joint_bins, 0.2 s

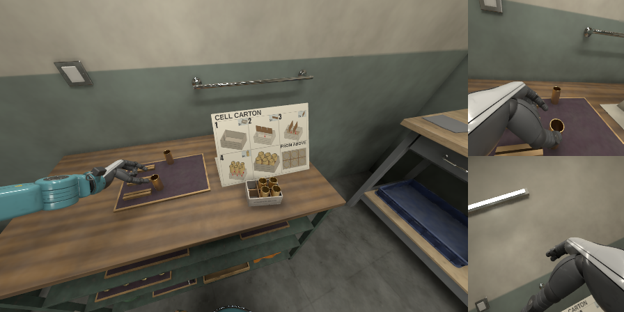R joints 106 31 -47 128 -134 78 -56, 426 3 592, 34 90 -26, 91 -25 34, 96, tips 15 -12 123, 21 106 124, 4 106 125. L joints 31 92 -55 115 4 -16 143, 483 391 110, 41 -60 -68, -82 -57 0, 31, tips 15 -15 124, 15 -79 126, 6 -44 74. Torso joints 303. Base. Camera 153 12 545, 73 10 -67, 14 -99 0

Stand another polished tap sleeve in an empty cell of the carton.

128 128 128 128 128 128 128 255 128 128 128 128 128 128 128 128 128 128 128 128 128 127 129 129 82 128 128 128 128 128 128 128 128 128 128 128 128 128
